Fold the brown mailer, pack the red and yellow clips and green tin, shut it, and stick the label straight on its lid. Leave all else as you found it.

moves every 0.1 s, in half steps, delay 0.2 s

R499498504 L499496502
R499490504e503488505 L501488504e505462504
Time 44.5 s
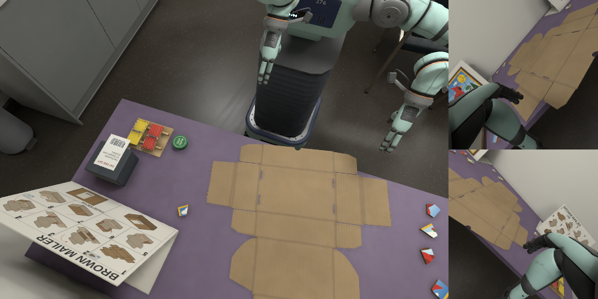C566 R531663388500600500461500408081t513490603i518589604m503590605e470604431 L617684342500600500539500592081t513510603i518411604m503411605e691658396

R501472504498500499500e508464515 L501472504498500499500e511400512
R502456507e511444523 L500454506e506362515
R499452508e511440523 L499448508e497356514
R497456503e511446518 L501454504e492374512
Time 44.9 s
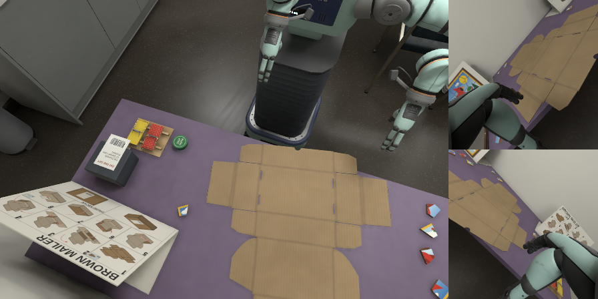C566 R532657389500600499461500408081t513490603i518589604m503590605e471596434 L617679342500600499539500592081t513510603i518411604m503411605e693639398

R496468499e509454511 L503468499e494426504
R497486497502500501500e507474504 L501486498e497472497
Re504492501 L498498499502500501500e499492496
Le499500497
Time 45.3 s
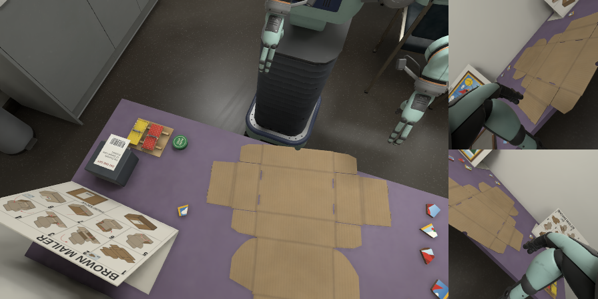C566 R531651389500600500461500408081t513490603i518589604m503590605e474586437 L617672342500600500539500592081t513510603i518411604m503411605e691620400

hold
hold
R500496506
B504500503
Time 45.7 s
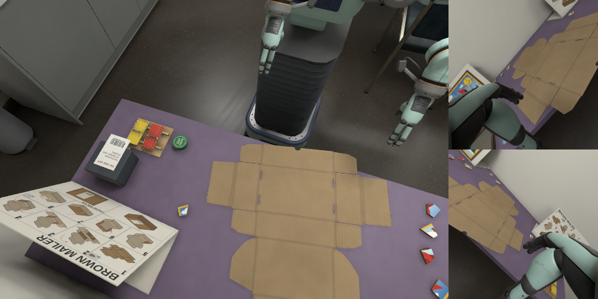C566 R531651388500600500461500408081t513490603i518589604m503590605e474586438 L617673341500600501538499592081t513510603i518411604m503411605e691619399

B514501512
B527503523
B540505532
B548506539
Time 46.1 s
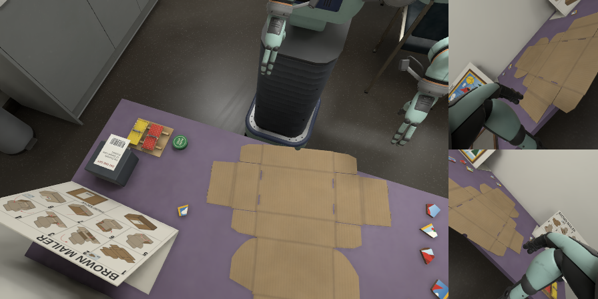C566 R533650382500600500465499406081t513490603i518589604m503590605e473586427 L621672339500600500535500594081t513510603i518411604m503411605e692620397

B553507544
B554507544
R502494507 B551507542
B544506537
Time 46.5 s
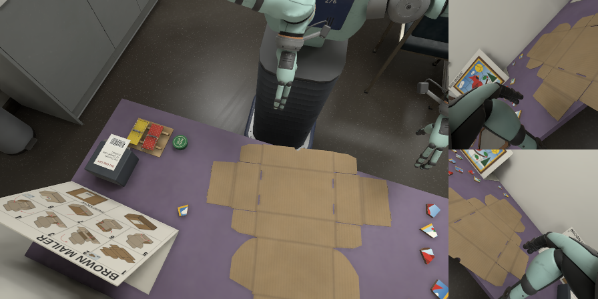C566 R540651352500600501477501403081t513490603i518589604m503590605e475586392 L632673320500600501523499597081t513510603i518411604m503411605e696620390

B534504528
B522502517
B509501507
hold
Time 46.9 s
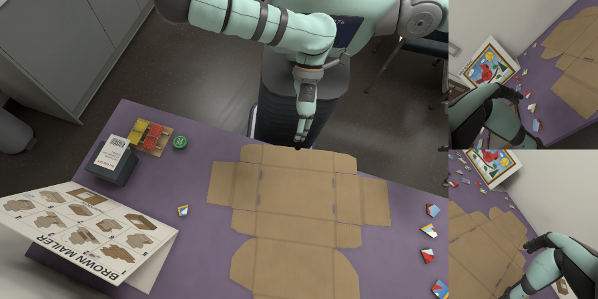C566 R548651335500600501485500401081t513490603i518589604m503590605e479586371 L642673311500600501514499599081t513510603i518411604m503411605e699618387

hold
hold
hold
hold
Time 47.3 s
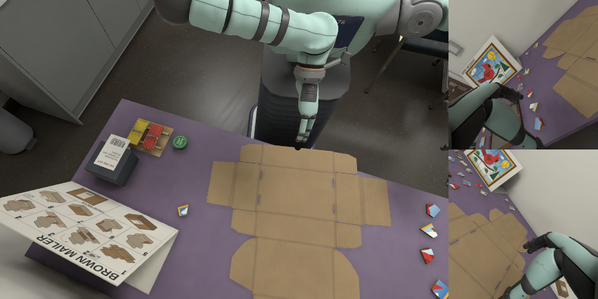C566 R548650336500600500486500401081t513490603i518589604m503590605e479586368 L643672312500600500514500599081t513510603i518411604m503411605e699618386

hold
hold
R498496506 L494494504500504500500
L472496497497526501500
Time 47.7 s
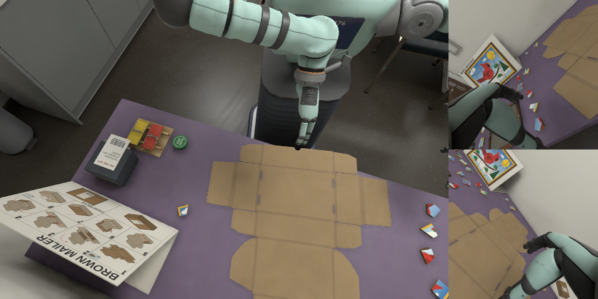C566 R548651334500600500486500401081t513490603i518589604m503590605e479586367 L643673311500600501514499599081t513510603i518411604m503411605e699619386

L450500485494548504500
L439500480496556505500
L437498481496558505500
L435498485494558506500
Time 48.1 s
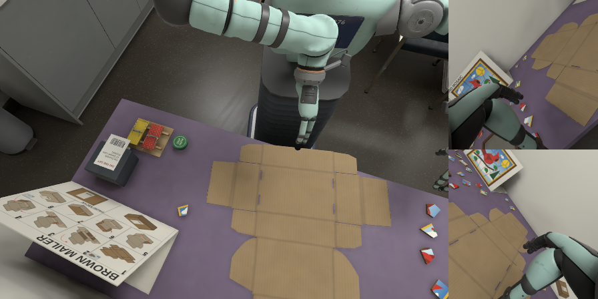C566 R548651335500600500486500401081t513490603i518589604m503590605e480586367 L635673309498600499538502593081t513510603i518411604m503411605e700627383

L435498485494558506500
L436498483494558504500
L436498483494558504500
L436498483494558506500
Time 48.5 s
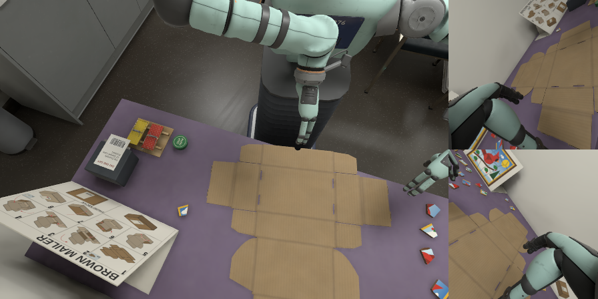C566 R548651334500600500486500401081t513490603i518589604m503590605e480586367 L621673305493600498574507566081t513510603i518411604m503411605e695641372

L439498482494558506500
L439498482494558504500
L440498484494554504500
L463496492497532503500
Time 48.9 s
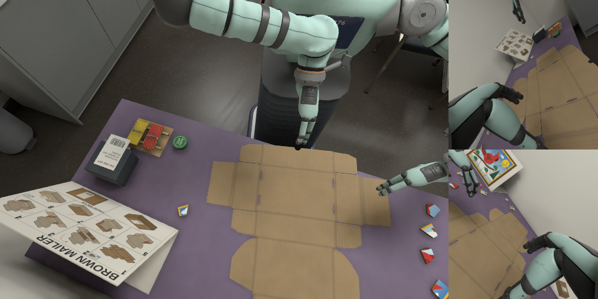C566 R548651334500600500486500401081t513490603i518589604m503590605e480586367 L607674300488599498596512526081t513510603i518411604m503411605e684651358

hold
L499496504
hold
hold
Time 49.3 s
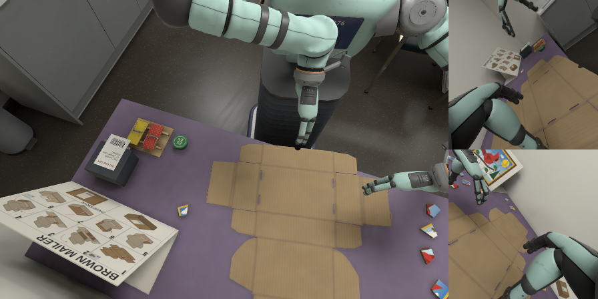C566 R548651334500600500486500401081t513490603i518589604m503590605e480586367 L600674298486599499599514506081t513510603i518411604m503411605e675654350

hold
L499496502
L499494504
hold
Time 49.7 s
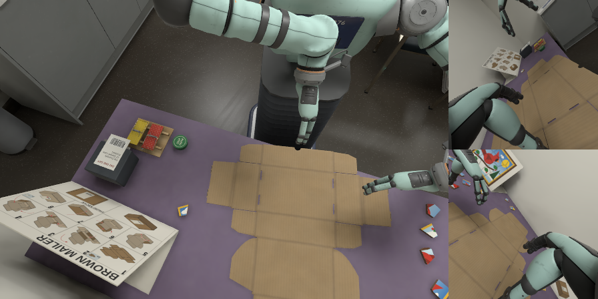C566 R548651334500600500486500401081t513490603i518589604m503590605e480586367 L600674298486599499599514507081t513510603i518411604m503411605e675654350

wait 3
Lm500501500
Li498500500m500513500
Li497500500m500540488
Li496500500m501547471
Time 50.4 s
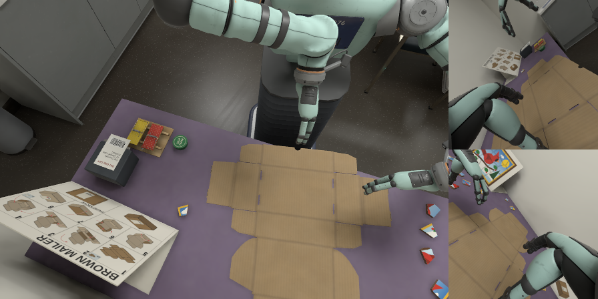C566 R548651334500600500486500401081t513490603i518589604m503590605e480586367 L600673298486599499599514507081t513510603i517411604m503413605e675654350

Li497500500m502537460
Li498500500m502517468
hold
hold
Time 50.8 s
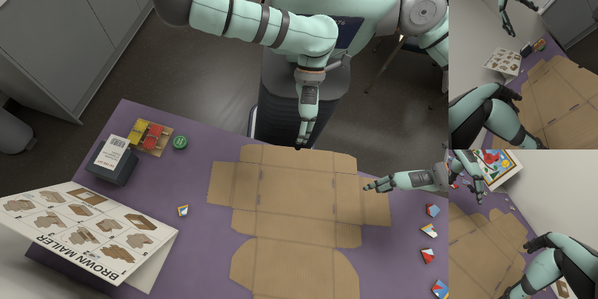C566 R548651334500600500486500401081t513490603i518589604m503590605e480586367 L600673298486599499599514507061t513510603i514411604m505462569e675654350

Lm500501498
R499498504
R502500507503502497500
R507506511509502491500
R514512515515504486500e496510494
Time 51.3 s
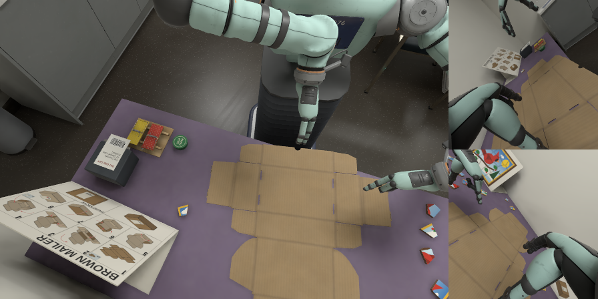C566 R548651335500600500486500401081t513490603i518589604m503590605e480586367 L600673298486599499599514507061t513511603i513411604m505463563e675654350

R520516523521508480500e497510495
R530516531528510473500e492518491
R537514535534512467500e491524489
R546512540541518459500e489528488
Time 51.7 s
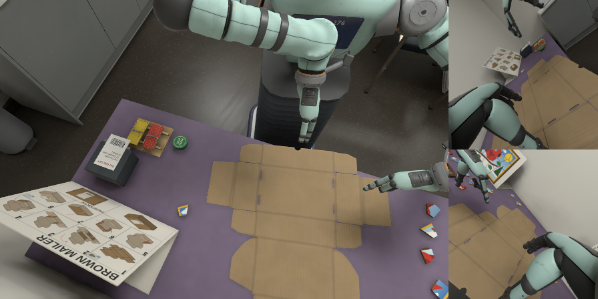C566 R551654338511599511483513402081t513490603i518589604m503590605e479588366 L600673298486599499599514507061t513511603i513411604m505464563e675654350

R553504545549524453500e487532487
R559494545555530449500e488538485
R566478541561536444500e486542485
R569462533568542440500e484546486 Le492508497
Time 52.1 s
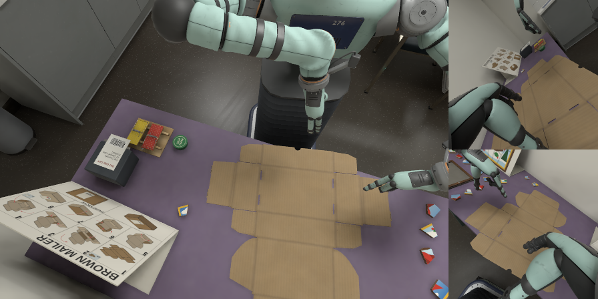C566 R563657347541583537479548415081t513490603i518589604m503590605e477593364 L600673298486599499599514507061t513511603i513411604m505464563e675654350

R568444518578550437500e483550488
R562428497584558437500e481552487
R552414471591564435500e482558490
R538410443599568436500e480562491
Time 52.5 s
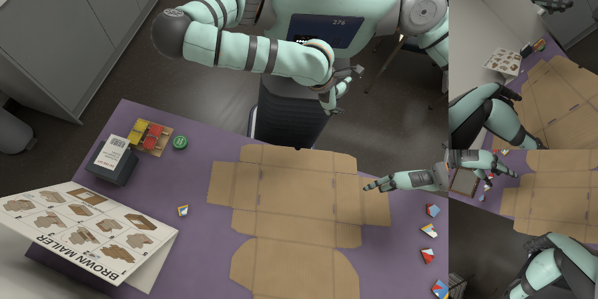C566 R580647355582532547489590458081t513490603i518589604m503590605e475602361 L600673298486599499599514507061t513511603i513411604m505464563e675655350

R517418411605572438500e479566493
R492434384613576440500e480566496
R468460363618578442500e479566499
R444492351622580444500
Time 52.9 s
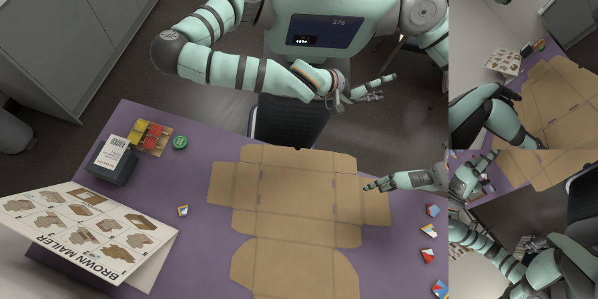C566 R589625336593466485537586534081t513490603i518589604m503590605e470616359 L600673298486599499599514507061t513511603i513411604m505464563e675655350

R425528353625582447500
R407562368623580448500e488562504
R394584389615578452500e484570509
R384590413601574462500e485564512
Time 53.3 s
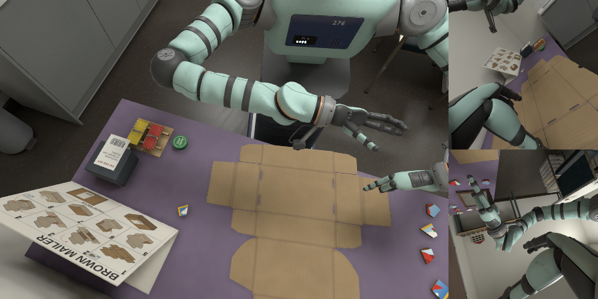C566 R577625305554481418584525549081t513490603i518589604m503590605e467625359 L600673298486599499599514507061t513511603i513411604m505464563e675655350

R375584437587566474500e482560517
R375578465575556483500e480558523
R380574492571544490500e481554525 L499496502
R392568515568530493500e482550528
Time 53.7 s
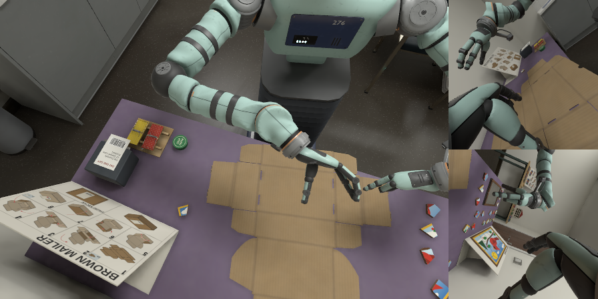C566 R547649283502551414596476488081t513490603i518589604m503590605e462641364 L600673298486599499599514507061t513511603i513411604m505464563e675655350

R406562534564518492500e482546528
R419554547558510490500e484542528
R432544553552502490500e487538527
R443532557546494490500e489530526
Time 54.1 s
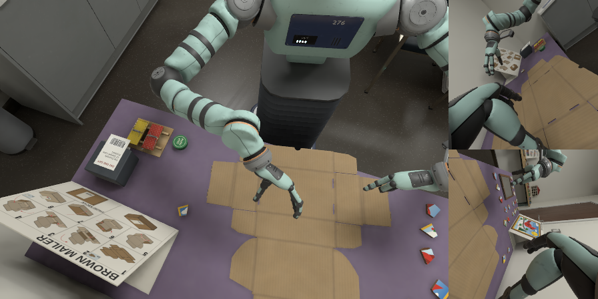C566 R524666289493586450590483459081t513490603i518589604m503590605e457652371 L600673298486599499599514507061t513511603i513411604m505464563e675655350

R452524556540490488500e491526522
R461514553532488487500e494522519
R468508546525488489500e494520517
R472502539520490490500e496516513
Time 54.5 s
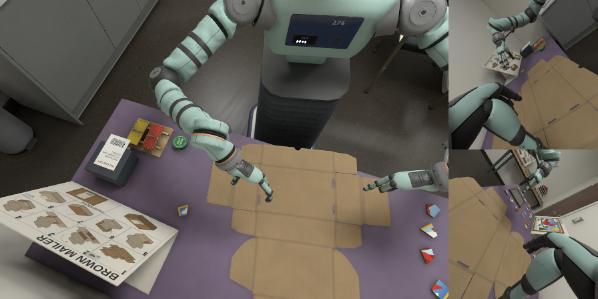C566 R513673300502597477590489458081t513490603i518589604m503590605e455656376 L600673298486599499599514507061t513511603i513411604m505464563e675655350

R477500530516490491500e499512510
R484498524509492492500e500508506
R491498516506496496500e501504504
R497498508503498499500e501502498
